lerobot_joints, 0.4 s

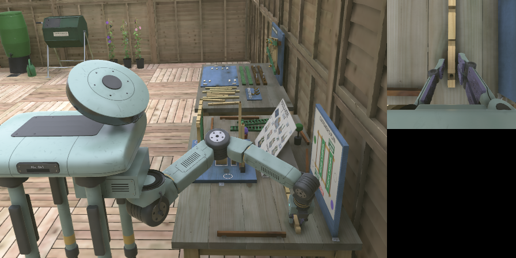R joints -53 109 102 95 94 95 -130, 762 174 35, 1 47 -88, 100 0 1, 28. Torso joints 614. Base. Camera 479 -1097 962, -7 92 -39, 100 6 -4
{"j1.pos": -52.6, "j2.pos": 108.7, "j3.pos": 101.9, "j4.pos": 94.9, "j5.pos": 93.8, "j6.pos": 94.6, "j7.pos": -129.8, "grip.pos": 24, "t1.pos": 614.2, "forward.pos": 0.0, "left.pos": 0.0, "turn_left.pos": 0.0}

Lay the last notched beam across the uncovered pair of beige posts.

{"j1.pos": -55.7, "j2.pos": 110.8, "j3.pos": 96.3, "j4.pos": 92.5, "j5.pos": 88.2, "j6.pos": 95.7, "j7.pos": -124.5, "grip.pos": 34, "t1.pos": 614.1, "forward.pos": -0.1, "left.pos": 0.2, "turn_left.pos": 0.0}
